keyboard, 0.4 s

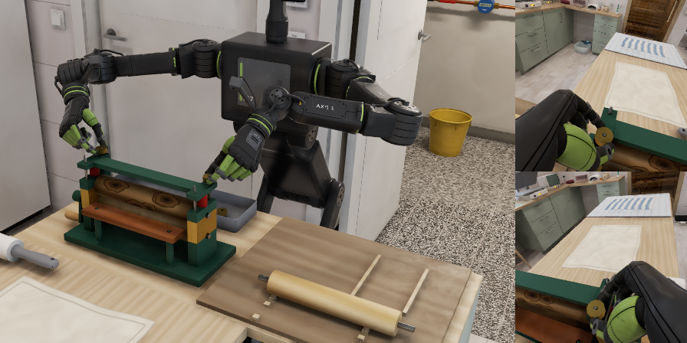R -355 576 1335, 64 71 -30, -42 0 -91, 11, tips 11 29 123, 15 65 125, 7 45 62, -10 43 56, -22 42 51. L -85 575 1199, -70 72 -6, -8 2 100, 10, tips 16 -31 124, 15 -68 125, 6 -45 62, -10 -43 56, -22 -42 50. Base. Camera 1648, 1 42 91, 100 -3 0

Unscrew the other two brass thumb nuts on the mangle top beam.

R> f1 i7 e7 j7 z16 thumb 4 -12 1 index 0 9 1 middle -1 -2 8 ring 1 -1 5 little 0 -2 5 L> a1 s2 k8 e22 l14 z17 thumb -1 14 1 index 0 -6 1 middle 0 1 6 ring 0 2 5 little 0 2 5 B 0 0 0.1
